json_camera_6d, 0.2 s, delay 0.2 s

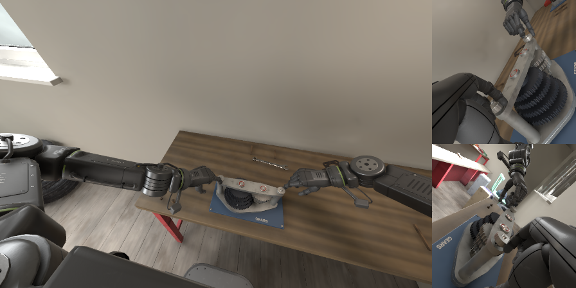R 267 162 518, -32 62 72, -93 -33 -13, 33, tips 13 8 105, 10 71 105, 6 37 63, -8 34 55, -18 33 50. L -16 150 531, 30 55 78, -86 52 -4, 34, tips 13 -8 104, 17 -72 105, 6 -37 63, -8 -34 55, -18 -33 50. Base. Camera 1426, 0 -69 -72
{"right": {"position": [0.267, 0.162, 0.518], "rotation": [-0.156, 0.713, -0.683, -0.934, -0.331, -0.132], "gripper": 0.033, "thumb": [0.013, 0.008, 0.105], "index": [0.010, 0.071, 0.105], "middle": [0.006, 0.037, 0.063], "ring": [-0.008, 0.034, 0.055], "little": [-0.018, 0.033, 0.050]}, "left": {"position": [-0.016, 0.150, 0.531], "rotation": [0.424, 0.654, -0.627, -0.856, 0.516, -0.040], "gripper": 0.034, "thumb": [0.013, -0.008, 0.104], "index": [0.017, -0.072, 0.105], "middle": [0.006, -0.037, 0.063], "ring": [-0.008, -0.034, 0.055], "little": [-0.018, -0.033, 0.050]}, "base": [0.000, 0.000, 0.000]}

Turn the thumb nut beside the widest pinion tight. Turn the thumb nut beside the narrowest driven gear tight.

{"right": {"position": [0.249, 0.179, 0.503], "rotation": [-0.143, 0.714, -0.686, -0.936, -0.322, -0.140], "gripper": 0.032, "thumb": [0.013, 0.008, 0.104], "index": [0.013, 0.069, 0.106], "middle": [0.006, 0.037, 0.063], "ring": [-0.008, 0.034, 0.055], "little": [-0.018, 0.033, 0.050]}, "left": {"position": [-0.018, 0.131, 0.551], "rotation": [0.433, 0.652, -0.623, -0.852, 0.522, -0.047], "gripper": 0.032, "thumb": [0.013, -0.007, 0.105], "index": [0.011, -0.068, 0.106], "middle": [0.006, -0.037, 0.063], "ring": [-0.008, -0.033, 0.055], "little": [-0.018, -0.033, 0.050]}, "base": [0.000, 0.000, 0.000]}
